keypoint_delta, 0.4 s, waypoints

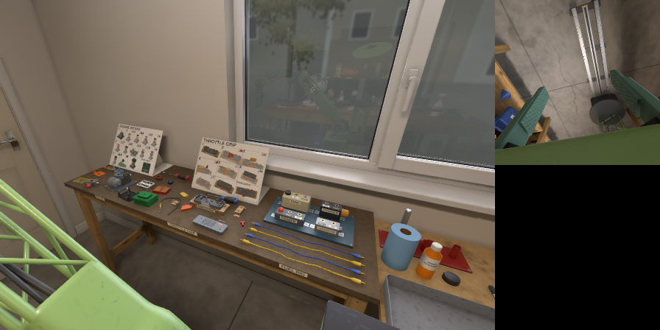R -918 466 380, 0 100 0, 44 0 90, 104. Head -64 25. Camera 671, 0 43 90, 100 0 0

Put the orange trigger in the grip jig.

R543500621486500507514500491
